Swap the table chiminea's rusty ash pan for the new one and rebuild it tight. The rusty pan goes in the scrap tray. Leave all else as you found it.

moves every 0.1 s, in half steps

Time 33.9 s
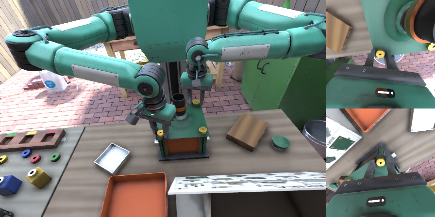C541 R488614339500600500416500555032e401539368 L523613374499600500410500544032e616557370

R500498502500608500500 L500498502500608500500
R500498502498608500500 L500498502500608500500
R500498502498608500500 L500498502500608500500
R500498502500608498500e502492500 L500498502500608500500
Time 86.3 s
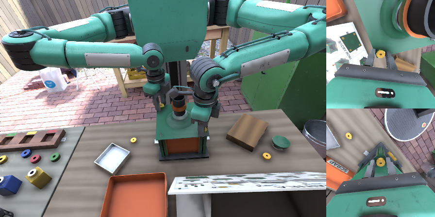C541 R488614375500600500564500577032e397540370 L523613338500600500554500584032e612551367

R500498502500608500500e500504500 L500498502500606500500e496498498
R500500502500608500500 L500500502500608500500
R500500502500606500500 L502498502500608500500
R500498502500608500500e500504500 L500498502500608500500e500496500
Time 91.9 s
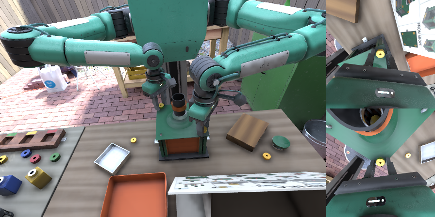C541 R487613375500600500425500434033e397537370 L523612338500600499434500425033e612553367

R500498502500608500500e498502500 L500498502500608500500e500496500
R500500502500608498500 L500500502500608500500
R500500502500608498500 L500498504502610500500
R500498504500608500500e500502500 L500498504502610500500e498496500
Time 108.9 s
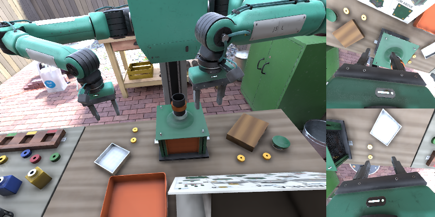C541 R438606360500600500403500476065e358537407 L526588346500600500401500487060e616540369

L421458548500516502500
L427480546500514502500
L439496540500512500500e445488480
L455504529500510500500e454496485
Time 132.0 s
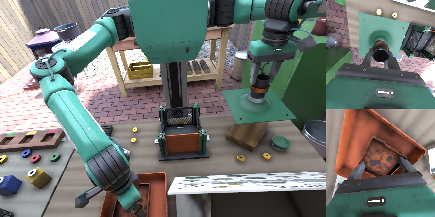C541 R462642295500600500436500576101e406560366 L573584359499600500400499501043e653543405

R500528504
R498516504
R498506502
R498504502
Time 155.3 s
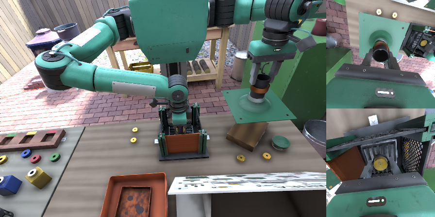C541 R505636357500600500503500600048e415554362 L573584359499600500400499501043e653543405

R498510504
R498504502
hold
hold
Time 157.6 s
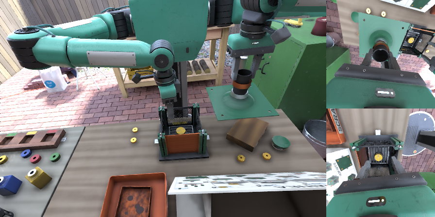C541 R494607361501600500482501598065e402538368 L554578358500600500400500501043e640538389

R421498532500462500500 L396508501e420488430
R423500530500464502500 L398508501
R425508530500464502500 L396506501
R427518530500464500500 L398506501
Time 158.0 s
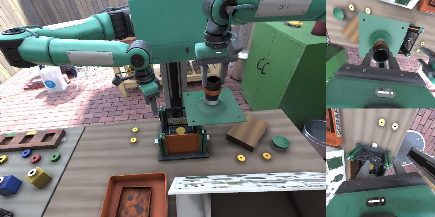C541 R477608367500600499455501589065e386539377 L531581358500600500400500501043e622536374

R433534526500464500500e445516544 L400508499
R441548524502464502500 L404510501
R451558521500462502500 L418514502
R461566517500464500500 L438518500e439502478
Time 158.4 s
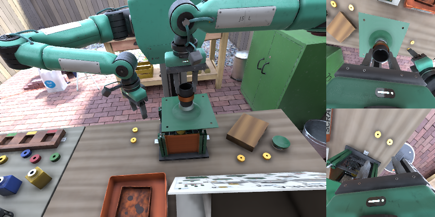C541 R464618371500600500432500573065e374544386 L510584357500600500400500501043e603537364

R466570515500464500500 L466520501
R466568515500464500500 L488518502
R468564515500466500500e479526523 L500508504
R470558513500468502500e483518518
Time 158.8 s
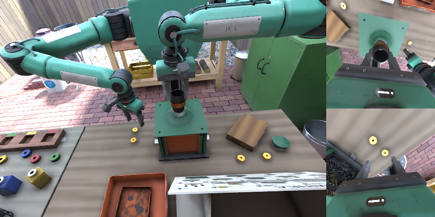C541 R456634374501600500415500552065e368552392 L504589357499600500400499501043e598538362

R476546511498476502500e490512512 L502494502
R486530510498484500500e496512508
R494512506500492500500
hold
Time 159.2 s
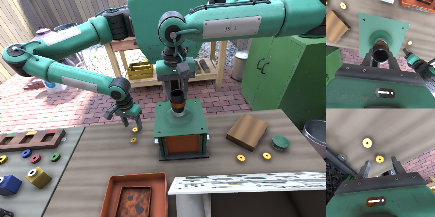C541 R452641376500600500408500540065e366554394 L504589357499600500400499501043e598538362

hold
hold
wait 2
R506498500 L506494502
hold
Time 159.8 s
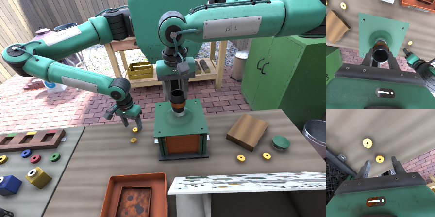C541 R452641376500600500408500540065e367554394 L505589357499600500400499501043e598538362

hold
L502494504
L502494504
hold
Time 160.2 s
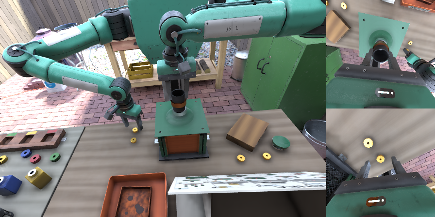C541 R452641376500600500408500540065e367554394 L505589357499600500400499501043e598538362

hold
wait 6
L502502502
L502510502
hold
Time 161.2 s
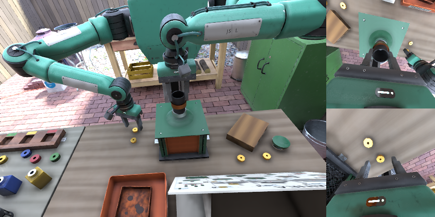C541 R452641376500600500408500540065e367554394 L505591357499600500400499501043e598539362

L502498502
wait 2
L502500504
L502506504
L504506502
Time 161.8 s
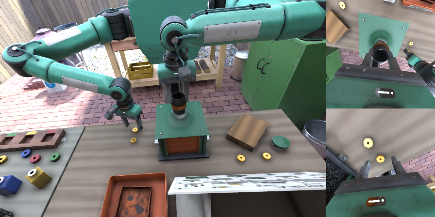C541 R452641376500600500408500540065e367554394 L505592357499600500400499501043e598540362

L504504502
hold
hold
R502498502 L502498502500500500517
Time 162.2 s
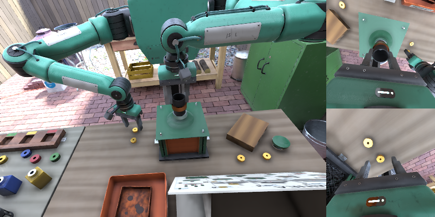C541 R452641376500600500408500540065e367554394 L505593357499600500400499501043e599540362

L502500502
L502498502
hold
hold
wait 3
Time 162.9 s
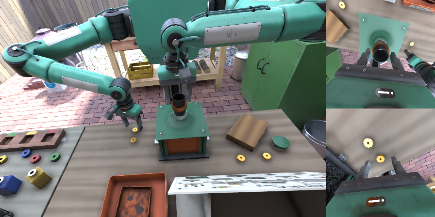C541 R452641376500600500408500540065e367554394 L505593357500600500400500501060e599540362

L502486502
L502472502
L506462500500498500500
L512458496500494500500
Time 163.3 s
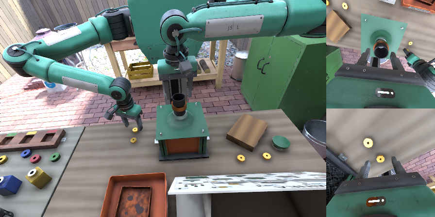C541 R452641376500600500408500540065e367554394 L506587357500600500400500500060e599538362

L532464485500486500500
L555480472500480500500
L575502460500474500500
L583522456500472500500
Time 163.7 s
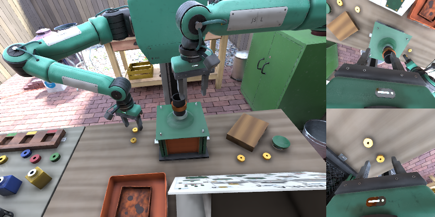C541 R452641376500600500408500540065e367554394 L519585349500600500401500483060e608537366

L579544458500470500500
L571558462500470500500e553526526
L567568464500470498500
L563574466498470498500
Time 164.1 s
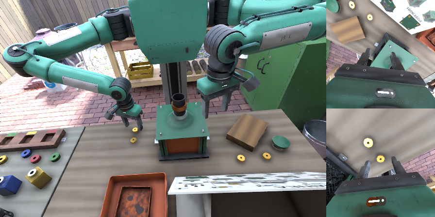C541 R452641376500600500408500540065e367554394 L534599341500600500408500461060e621543372

L559578468498468500500
L555580472498470500500
L551584475500470500500
L547586475500470500500e518540515
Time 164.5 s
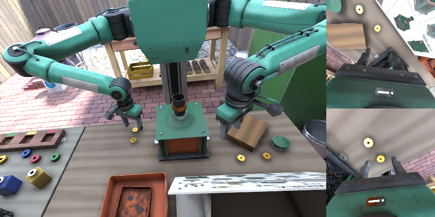C541 R453641376500600500408500540065e367554394 L546617334500600500420500440060e628552377

L545586477498470500500e514532512
L543584479498470500500
L537574481500474500500
L530558485500480500500
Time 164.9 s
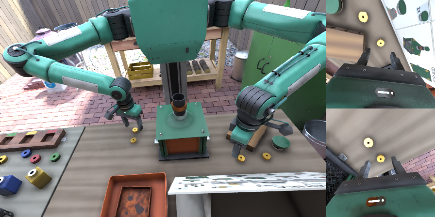C541 R453641376500600500408500540065e367554394 L555635329500600500434500425060e631560380

L522542491498486500500
L514528494498490500500
L506512498
hold
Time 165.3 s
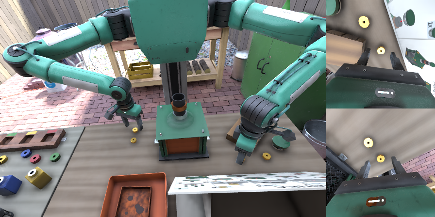C541 R453641376500600500408500540065e367554394 L558640328499600500439499421060e632563381

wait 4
L498498502
hold
L498498502
hold
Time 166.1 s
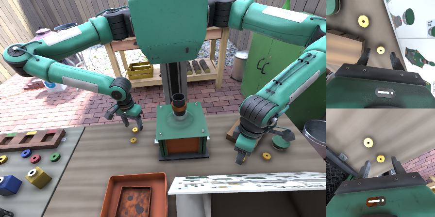C541 R453641376500600500408500540065e367554394 L557640328500600500439499421060e631563381

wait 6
R498500502
hold
hold
hold
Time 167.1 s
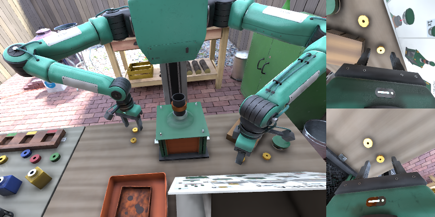C541 R452641376500600500408500540065e367554394 L557640328500600500439499421060e631563381

R500512502500500500473 L500512500500500498478
R500524502 L500524500
R500526502 L500528502
R498522502 L500522502
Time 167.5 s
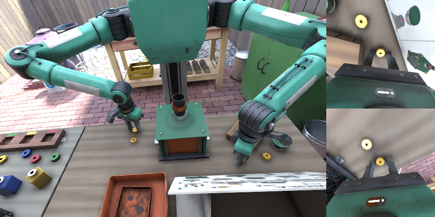C541 R452646376500600500408500540038e367556393 L557645328501600500439500421038e630566380

R498512502 L500512502
hold
hold
hold
R502500502500500500462 L500498502500500500461
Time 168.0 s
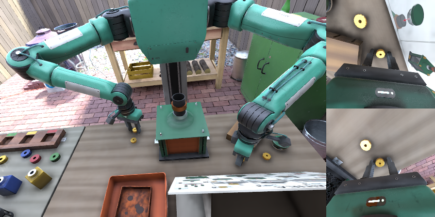C541 R452647376500600500408500540038e367557393 L557646328500600500439500421038e630567380

hold
R500498502
hold
hold
hold
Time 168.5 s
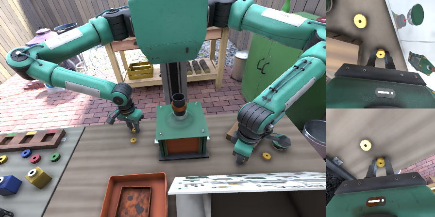C541 R452647376500600500408500540024e367557393 L557646328500600500439500421024e630567380

R502486502500498500500 L500484502500498500500
R504470502500494500500 L498468502500494500500e502482498
R514450502500486500500 L490450506500486500500e498476494
R526432501500480500500 L478436509500480500500e494478492
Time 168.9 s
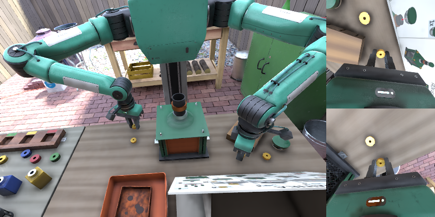C541 R454639376501600500406500533024e367554393 L555639328500600500445500417024e630563380

R540418501500472500500 L462424515500474500500e486474486
R550410501500468502500 L445416518500468500500e479468479
R556406502500466500500 L437412520500466500500e469466473
R560406500500466500500 L437412522500466500500
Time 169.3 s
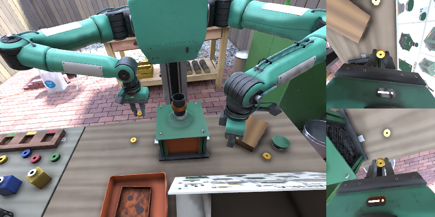C541 R464622376500600500401500513024e374544386 L545623331500600500463500407024e626556376

R566414500500466500500e557446456 L433416522500466500500
R576424500500466500500 L431422522500466500500
R576446500500472500500 L435438522500470500500
R568466502500476500500 L441456520500476500500
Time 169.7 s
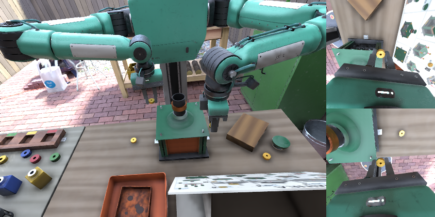C541 R481606375499600500401499486024e388534376 L529605336500600500489500401024e617550370

R552480502500482498500 L453472517500482500500
R536488501500488498500 L468486513500488500500
R518494501 L482494507
hold
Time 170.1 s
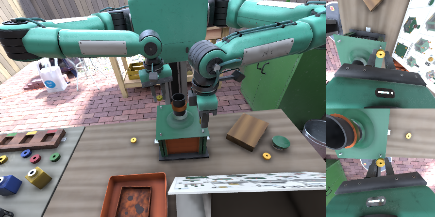C541 R488604375500600500402500478024e396533372 L523603338501600500497500400024e611548367

L500498502
hold
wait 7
R500512502 L500512504
R502528502 L500528504
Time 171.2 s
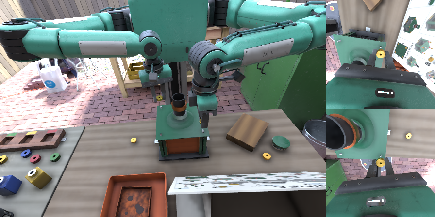C541 R487605375500600500402500479024e396533372 L523604338501600500497500400024e611549367

R502536502 L500536502
R500536502 L500534500e500514500
R500530504 L500528502
R500520502 L500520504
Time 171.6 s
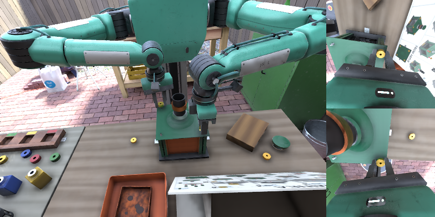C541 R488613375500600500402500479024e397538370 L523612338501600500497500400025e611552367

R500510502e504500498
Re500494500 L500502502500500502500
hold
hold
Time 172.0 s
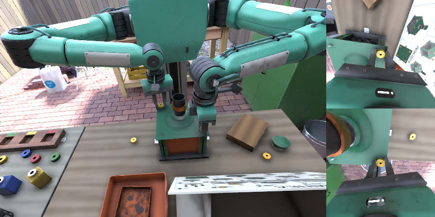C541 R488614375500600500402500479024e397538370 L523613338500600500497500400024e611553367

R500502504500516500500 L500502502500516500500
R500502504500536500500 L500502502500536500500
R500502504500566500500 L500502502500566502500
R500502504500592500500 L500502502500592502500e500496500
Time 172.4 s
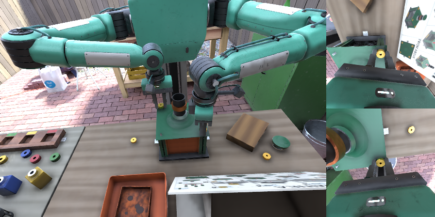C541 R488614375500600500400500507024e397538370 L523613338500600500469500405024e612553367

R500502504500604500500 L500502502500604500500
R500502504500608500500 L500502502500608500500
R500502504500608500500e500504500 L500502502500608500500
R500502504500608500500 L500502502500608500500e500498500
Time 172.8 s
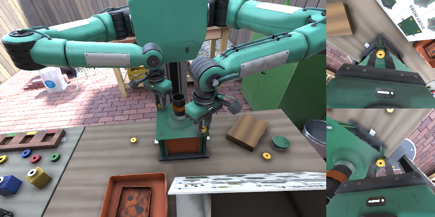C541 R488614375500600500435500576024e397539370 L523613338500600500410500455024e612552367

R500502504502608500500 L500502502502606500500
R500502504502608500500 L500502502502608500500
R500502504500608500500 L498502502502606500500e496502498
R500502504500608500500 L498502502502608500500
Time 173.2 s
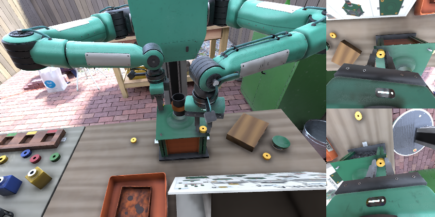C541 R488614375500600499511501599024e397539370 L523613338500600500406500534024e611552367

R500502504502608498500e502506500 L498502502500606502500e500498496
R500502504502608498500 L498502502500606502500
R500502504500608500500 L498502502502608500500
R500502502500608500500 L498502502502608500500e496498498
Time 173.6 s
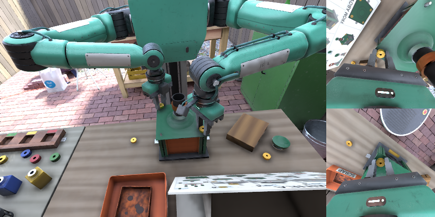C541 R488614375500600499579501561024e397540370 L523613338501600500460500592024e611551367

R500502502500608498500e500504500 L498502502502606502500
R500502502500608498500 L498502502502606502500
R500502502500608498500 L498502502502608502500
R500502502500608498500e496506502 L498502502502608500500
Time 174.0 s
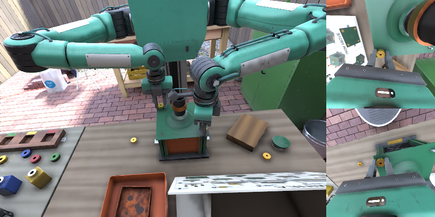C541 R488614375499600500599500484024e397541370 L523613338500600499539500592024e611550367

R500502502500608498500 L498502504502606500500
R500502502500606498500 L498502504502606500500e496498498
R500502502500606498500 L498502504502608500500
R500502502500600498500e500504500 L498502504502608500500
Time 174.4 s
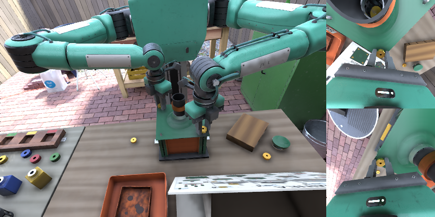C541 R488614375499600500556500417024e397542370 L523613338500600499593500536024e611550367

R500502502500562498500 L498502504502606500500
R500502502500522498500 L498502504502606500500
L498502504502606500500
L500502504502606500500
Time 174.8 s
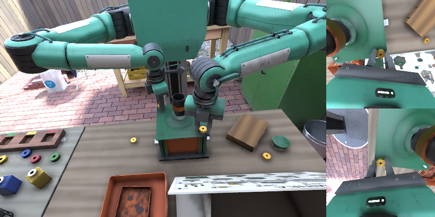C541 R488614375500600500531500405024e397542370 L523613338500600500590500457024e611550367

L500502504500606500500e496500498
L500502504500600500500
L500502504502564500500
hold
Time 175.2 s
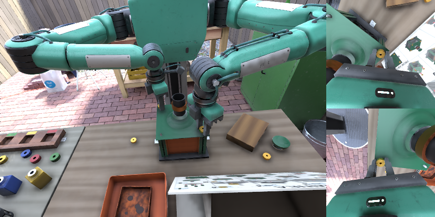C541 R488614375500600500530500405024e397542370 L523613338500600500544500410024e611550367

hold
hold
R500502502500484500510 L500502502500484500510
R500500504500462500508 L500500502500464500508
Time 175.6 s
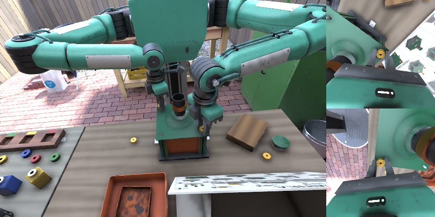C541 R488614375499600500535500406026e397542370 L523613338500600499547500412033e611550367

R500500502500432498500e498496502 L500498502500432500500e496500500
R500498502498406498500 L500496502500406500500
R500496502498394500500 L500496504500394500500e496498498
R500498502500392500500 L500498504500392498500
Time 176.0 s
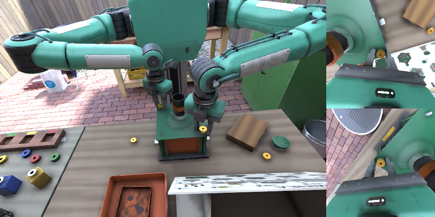C541 R488614375500600500584500445032e397541370 L523613338500600500590500457032e612550367

R500498502500390500500 L500498502500392500500
R500498502500392500500e502496500 L500500502500392500500e498504502
R502498502500392500500 L500498502500392500500
R502498502500392500500 L500496502500392500500
